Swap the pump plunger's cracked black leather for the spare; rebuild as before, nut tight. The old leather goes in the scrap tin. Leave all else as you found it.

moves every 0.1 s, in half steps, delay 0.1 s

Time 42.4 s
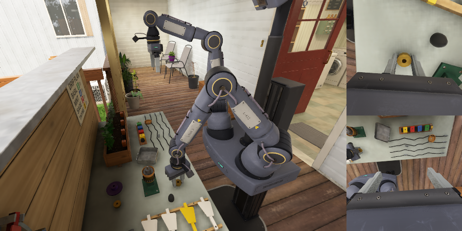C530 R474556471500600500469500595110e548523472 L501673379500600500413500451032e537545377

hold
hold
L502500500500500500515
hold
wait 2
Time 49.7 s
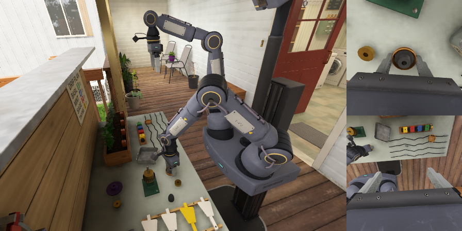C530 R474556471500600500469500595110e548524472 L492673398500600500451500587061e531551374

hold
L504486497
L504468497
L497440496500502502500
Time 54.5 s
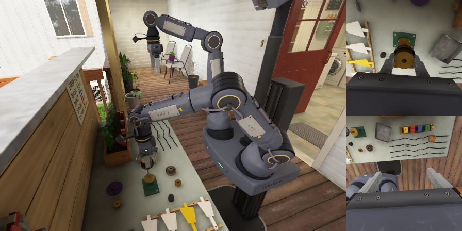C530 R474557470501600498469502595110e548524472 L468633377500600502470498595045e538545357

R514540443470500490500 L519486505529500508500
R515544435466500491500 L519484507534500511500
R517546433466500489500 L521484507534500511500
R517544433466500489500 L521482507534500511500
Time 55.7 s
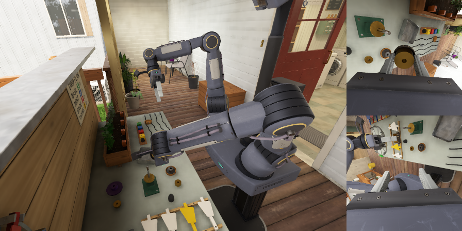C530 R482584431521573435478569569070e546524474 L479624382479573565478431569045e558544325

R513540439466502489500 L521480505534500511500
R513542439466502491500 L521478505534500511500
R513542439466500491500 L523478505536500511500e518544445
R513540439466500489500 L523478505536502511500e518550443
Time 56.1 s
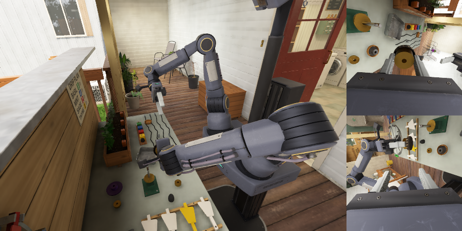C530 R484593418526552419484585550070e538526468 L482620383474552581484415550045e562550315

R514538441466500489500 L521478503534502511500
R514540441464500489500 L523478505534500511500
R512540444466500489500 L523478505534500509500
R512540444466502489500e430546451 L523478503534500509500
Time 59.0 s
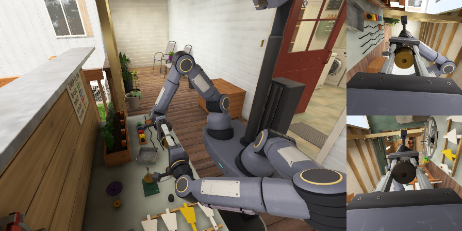C530 R492611386530500405500600500056e511542447 L491612384470500595500400500045e569574295

R502498502498500500490
R500500502500500500490
R502498502500500500490
R502498502
hold
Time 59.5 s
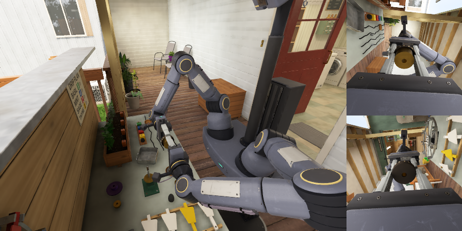C530 R491611386530500405500600500056e511543447 L491612384470500595500400500045e569574295

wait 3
R499498508 L504498497502500500500
R496498517 L507496491
R495498521 L506498489
R497498519 L505498489
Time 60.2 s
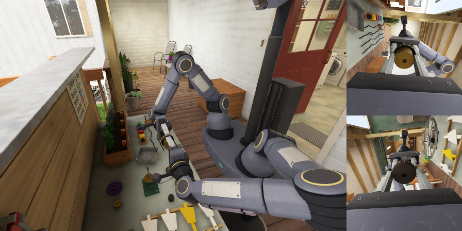C530 R491611387530500405500600500056e510543448 L492612383470500595500400500045e570574295

R500500512 L503498493
hold
hold
hold
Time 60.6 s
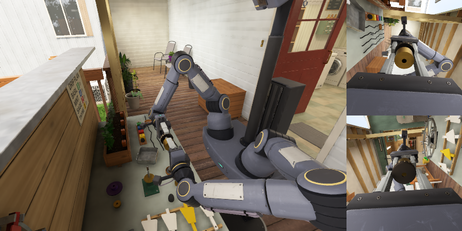C530 R490611389530500405500600500056e510543449 L492612381470500595500400500045e571573295

R497504505507500503500e505498491 L503500495494500499500
R492510511513500506500 L505504489487500496500
R486520516523500507500 L507508479479500493500
R483526521529500508500 L508512473473500492500
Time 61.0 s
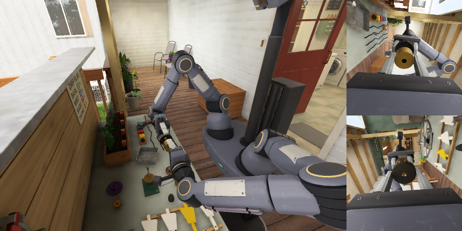C530 R489613391530507405498600506056e511542448 L493613380470507595497400506045e572570296

R479530525534500511500 L509514466466500491500
R476532528534500513500 L509514464466500491500
R476532528534500511500 L509512464466500491500
R476532528534498511500e515494480 L509514464466500489500
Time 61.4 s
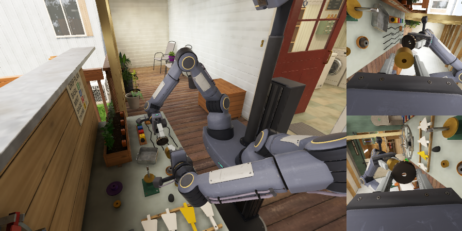C530 R484620396529532410490595530056e515539448 L494616372471531591491405530045e575558303

R478532527534498511500e517496475 L509514464466500489500
R478532527534500511500 L509514462466500489500
R476530530534500511500 L511512462466500491500
R474530530534500511500 L511512462466500491500
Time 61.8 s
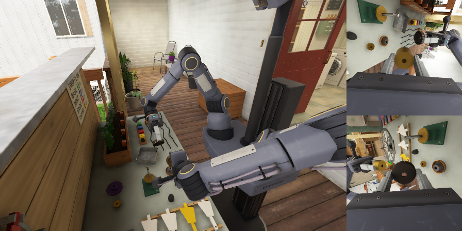C530 R479627401526555421483583553056e518538444 L496620364475555580483417553045e577548311

R474532530536500511500 L510512460466500489500
R474534532536500513500 L510512460466500489500
R473534534536500513500e506510461 L510510460464500489500
R473534534534500511500e504516457 L510510460464500491500
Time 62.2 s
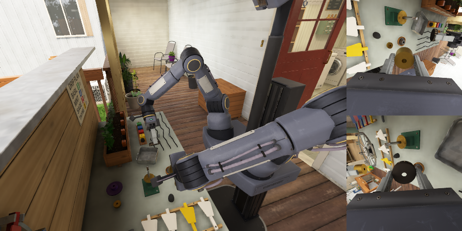C530 R473634408520576438476565572056e520539439 L498623355481575563477434572045e578542317

R473536534534500511500e502520457 L510510460466500491500
R473536534534500511500e502522457 L510510460466500489500
R471536535534498511500e500524456 L510506460466500489500
R469538539534498513500e497528454 L510508458466500491500
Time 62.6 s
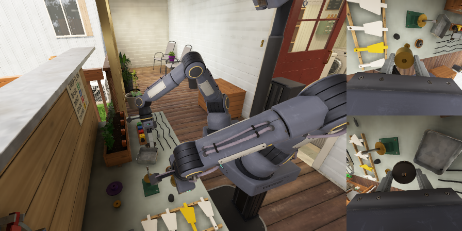C530 R466642415514590459472543586056e521542430 L500626346487590541473457586045e578538323

R471540537534500513500e499532452 L512508458466500491500
R475540534534500511500e499536452 L512506460466500489500
R478548531534500511500e499544448 L510506460466500489500
R482552527532500512500e500548445 L510506460468500490500
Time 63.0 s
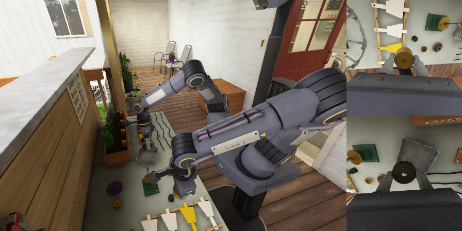C530 R461649421507598480469521593056e521549420 L502628338494598521470478593045e576536326

R488548518526500510500e503544453 L510502468475500494500
R495534509517500508500e503534467 L507500481481500495500
R501520504 L505498491
hold
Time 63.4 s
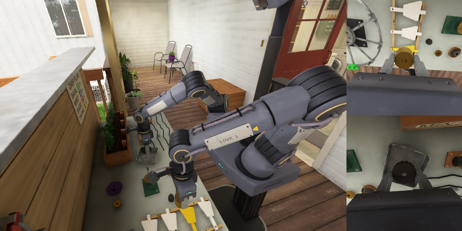C530 R458660425500600500468500595056e521557411 L503629331500600501470499595045e574535328

R502500502500500500500
hold
R502500502
R500510502
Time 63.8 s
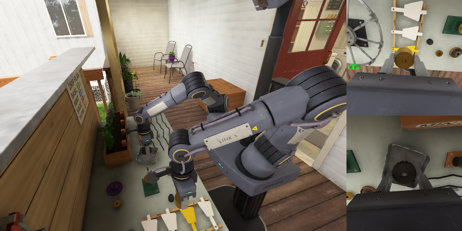C530 R458660425500600500468500595056e522558410 L503629331500600501470499595045e574535328

R500526502
R500540500
R502546502
R502538502
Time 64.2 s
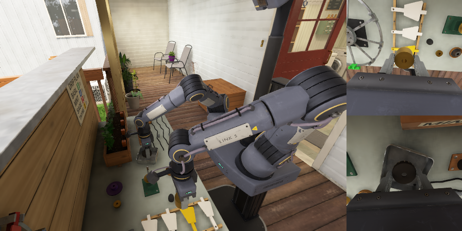C530 R458667425500600500468500595056e519561409 L503629331500600501470499595045e574535328

R502526502
R502514502
R500508502
hold
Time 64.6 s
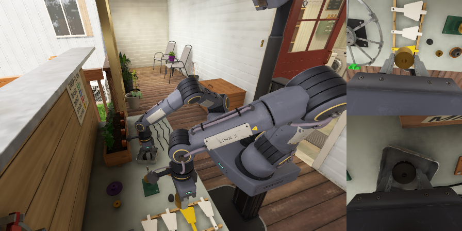C530 R458672425500600500468500595056e517563409 L503629331500600501470499595045e574535328

R502500502
R502500502
hold
R502500502500500500510
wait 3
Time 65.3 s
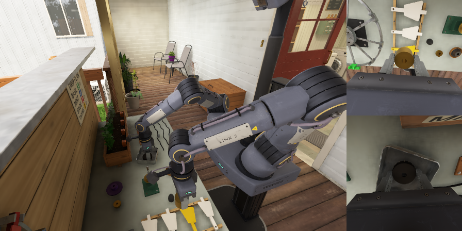C530 R458672425500600501468499595057e517564409 L503629331500600501470499595045e574535328

hold
hold
R500494502e499504496
R500478502e508496497
R500458502e514482502
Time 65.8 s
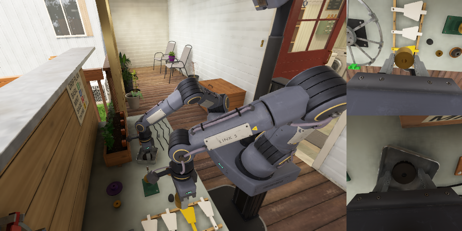C530 R458672425500600500468500595066e517564409 L503629331500600501470499595045e574535328

R502438512e518468510
R500430526500500500508e515464518
R494448557e494472531
R489478589e472482542
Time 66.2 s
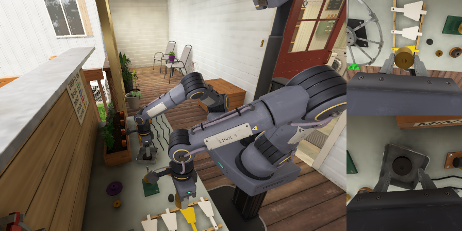C530 R457661427500600500468500595066e520558411 L503629331500600501470499595045e574535328

R486494611e457488551 L500496502498500500500
R488498613e453494555 L501496504
R488498613e456498557
R488498615e454500559
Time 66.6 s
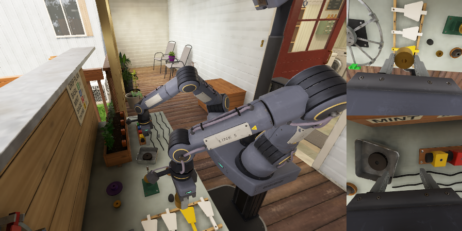C530 R455658448500600500468500595074e513554421 L503629331500600500470500595045e574535329

R488498613e454502561
R488500611500502500500e457506563
R488500611e459512565
R488498611e461514566
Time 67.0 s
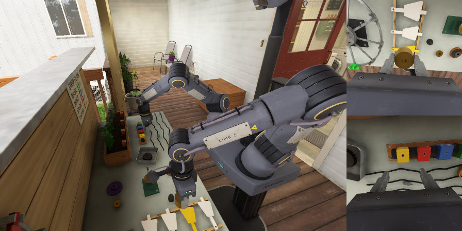C530 R452658472500600500468500595074e504554434 L503629331500600500470500595045e574535329

R486498613e462516570
R488500613e464520570
R488500615e466524574
R488500613e468530573
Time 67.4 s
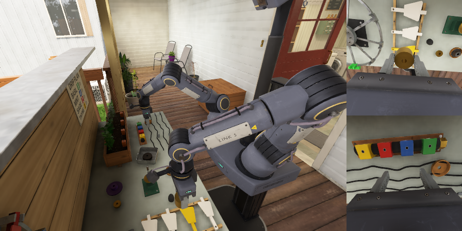C530 R449658495500600500469500595074e496557449 L503629331500600500470500595045e574535329

R489504605 L502496500
R489512591500502500500
R493524562
R498534529
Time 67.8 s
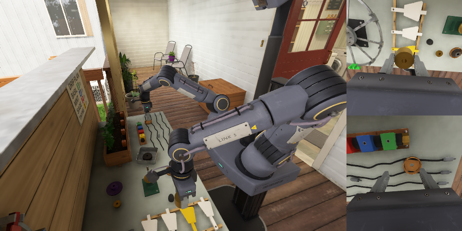C530 R446659518501600500469500595074e490564465 L503629331500600500470500595045e574535329

R501524508
hold
hold
hold
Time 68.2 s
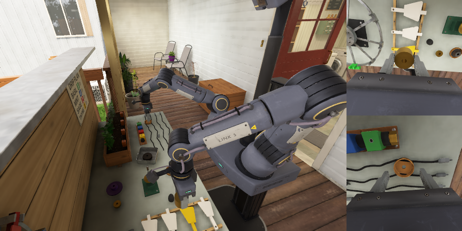C530 R445664522501600500470501595074e488568468 L503629331500600500470500595045e574535329

hold
hold
R502498498
hold
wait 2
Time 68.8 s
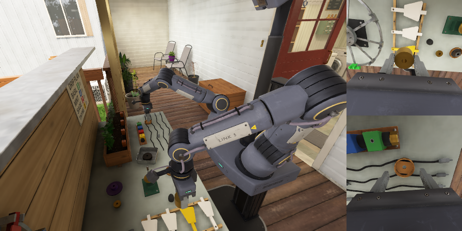C530 R445664521501600500470500595074e488567468 L503629331500600500470500595045e574535329

R502512500500500502494
R502526500
R502536500
R500534500e486530498
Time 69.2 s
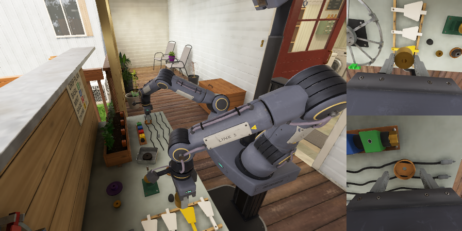C530 R445668521500600500470500595074e488569468 L503629331500600500470500595045e574535329

R502528500e490524497
R502516500
hold
R502500500
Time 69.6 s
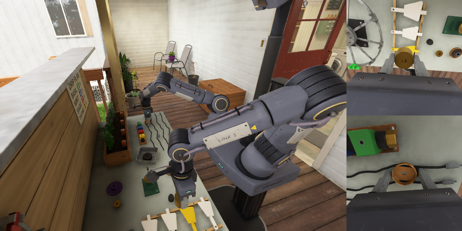C530 R445673521500600500470500595068e486573469 L503629331500600500470500595045e574535329

R502498500500500500482
R502500500
hold
hold
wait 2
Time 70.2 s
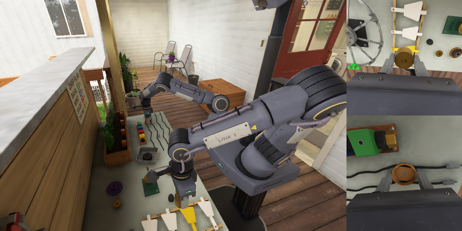C530 R445673521500600500470500595056e486573469 L503629331500600500470500595045e574535329

hold
hold
R502478500
R502454498
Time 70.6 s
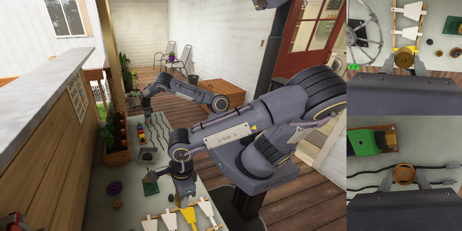C530 R445673521500600500470500595052e486573469 L503629331500600500470500595045e574535329

R503426492
R507410481e525450474
R511418450
R515444419
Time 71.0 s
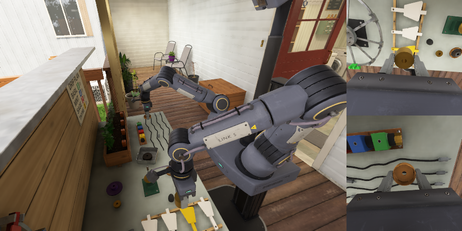C530 R446658518500600500470500595052e490565466 L503629331500600500470500595045e574535329

R518466398
R517476394e536468424
R519482392e537476422
R519484390e540478426
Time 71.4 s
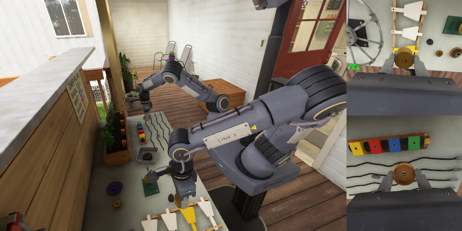C530 R449651497500600500470500595052e498555452 L503629331500600500470500595045e573535329

R519482392e543478433
R519482390e545482433
R519484394e545488437
R519484394e546490439
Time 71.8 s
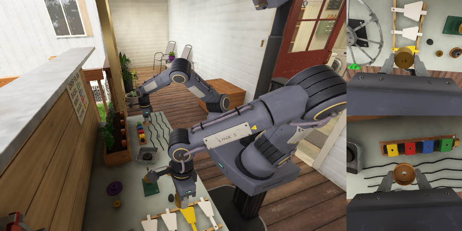C530 R452647474500600500470500595052e507550437 L503629331500600500470500595045e574535329

R519482392e548494441
R519482390
R517482392
R519482394e545504451
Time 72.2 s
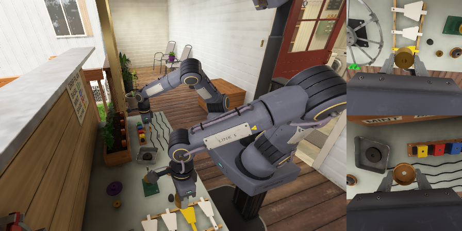C530 R456644451500600500470500595052e518548424 L503629331500600500470500595045e574535329

R519482394e545508451
R519482392e544510455
R517484392e541512460
R517484394e537514462
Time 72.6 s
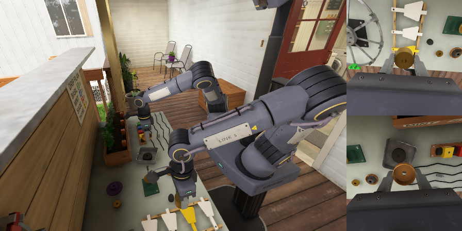C530 R460640427500600500470500595052e529549414 L503629331500600500470500595045e574535329

R517482394e535516465
R517484394e530518467
R519488390e528522468
R519492394e520526469
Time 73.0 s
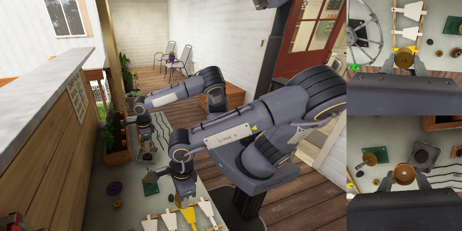C530 R463637404500600500470500595052e537552406 L503629331500600500470500595045e574535329

R519496394e516530469
R516502403e508532473
R515504421
R510504446
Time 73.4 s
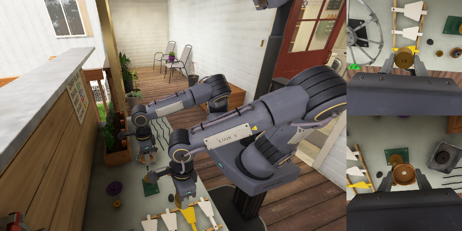C530 R466637382500600501470500595052e541558400 L503629331500600500470500595045e574535329

R506502473
hold
hold
hold
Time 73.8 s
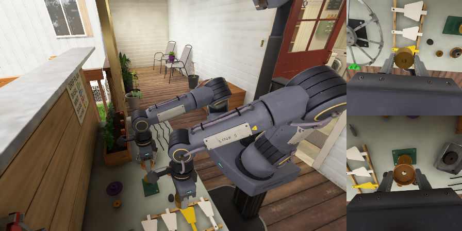C530 R467638377500600500470500595052e541560398 L503629331500600500470500595045e574535329

hold
hold
R499498506
hold
hold
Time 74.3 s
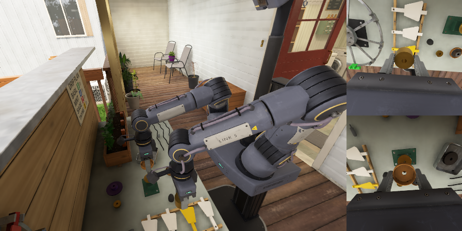C530 R467637377500600500470500595052e541560398 L503629331500600500470500595045e574535329

hold
R503504504
R502510502
R502514502
R500518502
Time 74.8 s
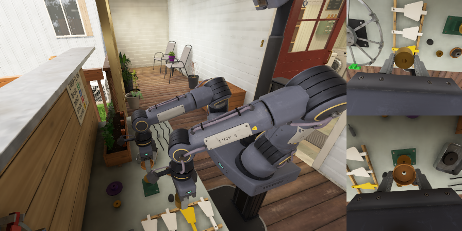C530 R467639377500600500470500595052e541561398 L503629331500600500470500595045e574535329

R501530504
R501544504
R502554502e492528485
R502554502e493532483
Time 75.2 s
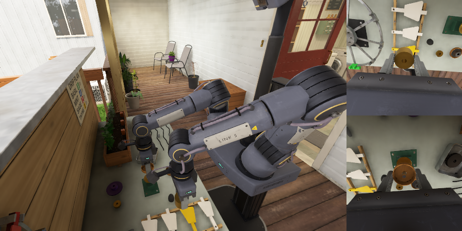C530 R467645377500600500470500595052e539563397 L503629331500600500470500595045e574535329

R502548502
R500540502
R503528504
R503514504
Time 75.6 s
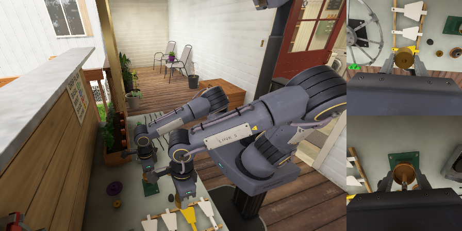C530 R467655377500600500470500595052e538568394 L503629331500600500470500595045e574535329

R502504502
R500500502
hold
hold
R501500504500500500518
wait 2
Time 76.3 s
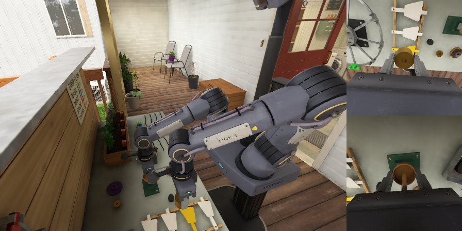C530 R467658377500600500470500595052e538569394 L503629331500600500470500595045e574535329

hold
hold
R502500502
R502488502
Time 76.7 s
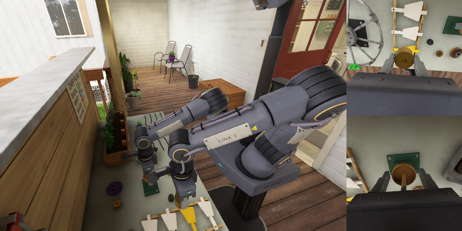C530 R467658377500600500470500595070e538569394 L503629331500600500470500595045e574535329

R502468502
R500438502
R500412502e510468515
R500406514 L496498513
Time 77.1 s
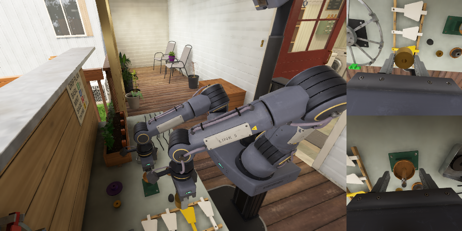C530 R467649377500600500470500595070e539566395 L503629331500600500470500595045e574535329

R501428538 L484500529
R500452569 L465500550
R499474593e502464526 L446502572
R500484609e500466528 L434504588
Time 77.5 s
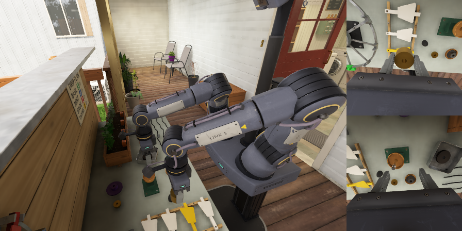C530 R467636387500600500470500595070e541557400 L498630338500600500470500595045e569536329

R498486615e495464533 L433504593
R500486613e489466536 L434504590
R500486611e487468538 L434504590
R498486615e483470539 L433506593
